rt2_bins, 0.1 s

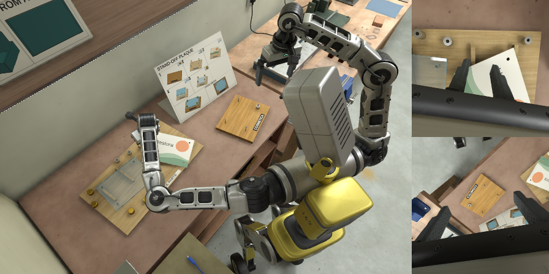R 340 20 435, 0 0 -100, 0 100 0, 110. L 510 487 97, 35 13 -93, 36 -93 0, 36. Base. Camera -204 481 1030, 54 -21 -81, -37 -93 0

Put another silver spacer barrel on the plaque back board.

0 128 128 128 128 128 128 0 126 147 128 126 129 142 171 128 128 128
